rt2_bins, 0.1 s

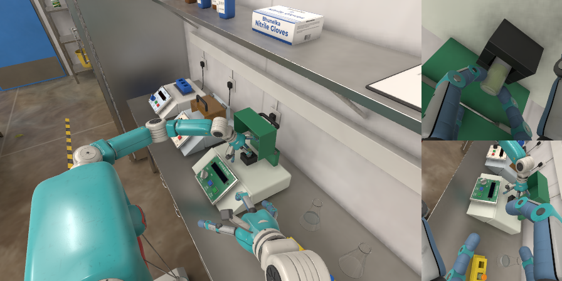R 377 -254 464, 13 87 -48, 98 -19 -7, 126, tips 0 -94 110, 30 0 123, 0 62 123, -30 0 123. L 697 161 169, 61 -17 -77, -75 19 -63, 126, tips 0 95 110, 17 0 125, 0 -63 123, -16 0 125. Camera 203 -507 940, 31 69 -65, 89 -46 -6

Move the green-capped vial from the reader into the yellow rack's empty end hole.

0 128 128 128 128 128 128 0 128 128 128 128 128 128 128 128 128 128 128 128 128 128 128 128 128 128 0 128 128 128 126 128 127 128 128 128 129 128 127
